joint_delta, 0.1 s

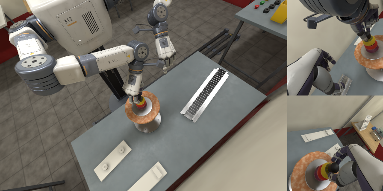R joints 97 0 -107 91 78 -105 149, 502 17 1082, 1 0 -100, 51 -86 0, 30, tips 15 25 124, 24 71 125, 6 69 125, -10 42 56, -22 42 51. L joints -48 118 36 135 45 -39 71, 468 199 1125, 12 -6 -99, -91 39 -14, 39, tips 15 -10 124, 15 -83 125, 7 -44 74, -10 -41 66, -21 -39 60. Torso joints 832. Base. Camera 797 -67 1634, -45 17 -87, 58 80 -15

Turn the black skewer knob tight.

R527567478625383617311503t500498500i500500500m500500500r500499502l500498502 L499502501500499499502499t500500500i500501500m500500500r500500500l500500499 B500500500
